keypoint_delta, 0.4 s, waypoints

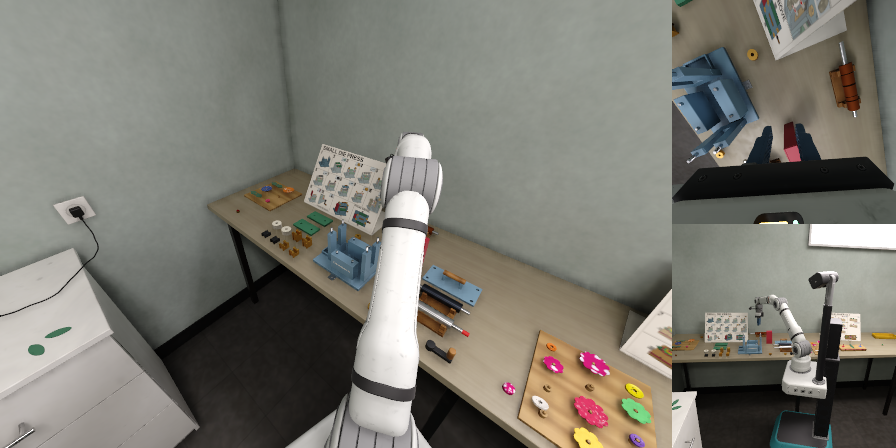R 223 486 758, -1 100 0, 84 1 54, 33. Base. Head -32 36. Camera 689, 0 59 81, 100 0 0

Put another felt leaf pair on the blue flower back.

R499500501501501499501501499 B578500522
